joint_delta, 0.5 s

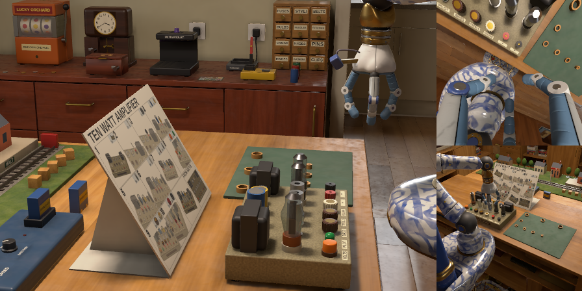R joints -107 43 -133 134 31 80 48, 281 16 236, 0 1 -100, 3 -100 -1, 53, tips 0 -35 147, 30 17 147, -29 17 147. Torso joints 510. Base. Camera 341 1435 594, 17 -94 -30, -98 -18 0

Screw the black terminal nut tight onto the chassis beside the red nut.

done
